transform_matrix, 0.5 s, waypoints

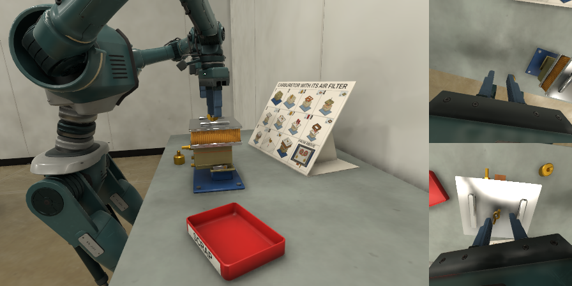R 394 -105 201, -1 -1 -100, -32 95 0, 38. L 373 147 236, 0 -1 -100, 7 -100 1, 28. Base. Camera 342 -826 295, 6 97 -25, 100 -8 -5
right matrix: -0.948 -0.318 -0.010 0.394 -0.318 0.948 -0.008 -0.105 0.012 -0.004 -1.000 0.201; gripper: 0.038
left matrix: 0.997 0.074 0.005 0.373 0.074 -0.997 -0.010 0.147 0.004 0.010 -1.000 0.236; gripper: 0.028
base: 0.000 0.000 0.000

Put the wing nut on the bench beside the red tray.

right matrix: -0.964 -0.266 -0.007 0.388 -0.266 0.964 -0.014 -0.115 0.011 -0.011 -1.000 0.200
left matrix: 0.997 0.074 0.004 0.373 0.074 -0.997 -0.010 0.147 0.004 0.010 -1.000 0.236
